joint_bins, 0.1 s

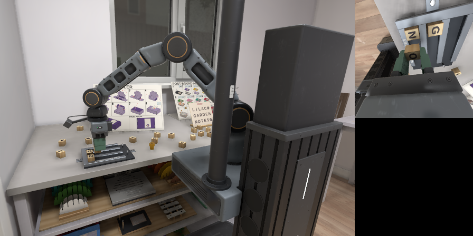R joints -62 38 90 0 52 -28, 301 447 813, 0 0 -100, 100 -1 -1, 28. Torso joints 388. Base. Camera -454 525 1119, 85 -47 -26, -48 -88 3

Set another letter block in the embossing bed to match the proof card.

128 128 128 128 127 128 63 128 128 128 128
